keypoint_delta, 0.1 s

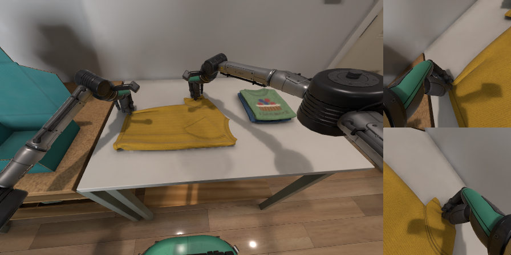R 18 403 553, 0 100 -1, -49 0 87, 0, tips 14 37 125, 22 49 125, 4 49 125, -12 47 121, -28 49 110. L -261 404 450, -1 100 0, 6 0 -100, 0, tips 15 -38 125, 24 -50 126, 4 -51 125, -12 -47 121, -27 -49 109. Base. Camera 420, 1 75 66, 100 -1 0

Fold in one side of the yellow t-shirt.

R501492498499501501499501501t504528488i498486494m501493497r500500500l500501500 L500497500t502472487i495515493m501507496r500500500l500500500 B500500500
